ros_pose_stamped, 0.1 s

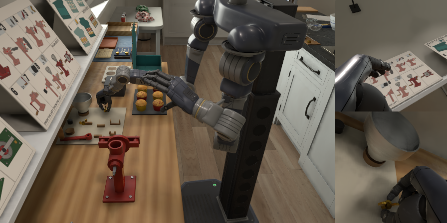R 544 -276 23, 0 1 -100, 83 -56 -1, 7, tips 15 31 124, 15 63 125, 6 43 74, -10 40 66, -21 39 60. L 343 233 382, 71 -58 -40, -34 21 -92, 96, tips 15 12 123, 21 -106 124, 4 -106 125, -13 -107 122, -28 -104 102. Base. Camera 434 959 781, -14 -83 -54, -99 16 2
right_pose: {position: {x: 0.5439, y: -0.2757, z: 0.0231}, orientation: {x: -0.883, y: -0.470, z: -0.002, w: 0.005}}
right_gripper: {position: 0.0073}
right_thumb: {thumb_x: 0.0151, thumb_y: 0.0310, thumb_z: 0.1241}
right_index: {index_x: 0.0152, index_y: 0.0632, index_z: 0.1254}
right_middle: {middle_x: 0.0062, middle_y: 0.0433, middle_z: 0.0741}
right_ring: {ring_x: -0.0098, ring_y: 0.0400, ring_z: 0.0664}
right_little: {little_x: -0.0213, little_y: 0.0392, little_z: 0.0597}
left_pose: {position: {x: 0.3428, y: 0.2332, z: 0.3815}, orientation: {x: -0.378, y: 0.745, z: -0.504, w: 0.220}}
left_gripper: {position: 0.0960}
left_thumb: {thumb_x: 0.0150, thumb_y: 0.0120, thumb_z: 0.1231}
left_index: {index_x: 0.0211, index_y: -0.1057, index_z: 0.1242}
left_middle: {middle_x: 0.0040, middle_y: -0.1062, middle_z: 0.1253}
left_ring: {ring_x: -0.0125, ring_y: -0.1069, ring_z: 0.1215}
left_little: {little_x: -0.0281, little_y: -0.1044, little_z: 0.1022}
base: {forward: 0.0000, left: 0.0000, turn_left: 0.000}

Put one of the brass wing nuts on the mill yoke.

right_pose: {position: {x: 0.5436, y: -0.2756, z: 0.0227}, orientation: {x: -0.883, y: -0.470, z: -0.001, w: 0.005}}
right_gripper: {position: 0.0026}
right_thumb: {thumb_x: 0.0151, thumb_y: 0.0339, thumb_z: 0.1241}
right_index: {index_x: 0.0162, index_y: 0.0582, index_z: 0.1254}
right_middle: {middle_x: 0.0061, middle_y: 0.0438, middle_z: 0.0745}
right_ring: {ring_x: -0.0097, ring_y: 0.0401, ring_z: 0.0666}
right_little: {little_x: -0.0206, little_y: 0.0393, little_z: 0.0598}
left_pose: {position: {x: 0.3429, y: 0.2333, z: 0.3815}, orientation: {x: -0.378, y: 0.745, z: -0.504, w: 0.220}}
base: {forward: 0.0001, left: 0.0000, turn_left: 0.000}
